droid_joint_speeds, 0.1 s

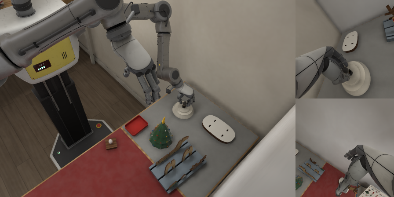R joints 114 29 -64 73 -103 95 -113, 610 106 651, 0 0 -100, 100 0 0, 104, tips 9 -10 133, 25 112 135, 7 113 135, -11 113 131. L joints 28 80 -80 103 9 -47 116, 511 539 81, -1 1 -100, -83 -56 0, 24, tips 15 -32 134, 25 -71 135, 7 -72 135, -11 -71 132. Torso joints 891. Base. Camera 928 -168 1111, -45 43 -78, 67 74 2

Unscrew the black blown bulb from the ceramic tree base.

[0.00, 0.00, 0.00, 0.00, 0.00, 0.00, 0.00, 0.00, 0.000, 0.000, 0.000, 0.000, 0.000, 0.000, 0.000, 0.000, 0.000, 0.000, 0.000, 0.000, -0.22, 0.12, 0.22, -0.62, -0.88, 1.88, -0.83, 0.75, 0.000, 0.000, 0.000, 0.000, 0.000, 0.000, 0.000, 0.000, 0.000, 0.000, 0.000, 0.000, 0.000, 0.000, 0.000, 0.00]
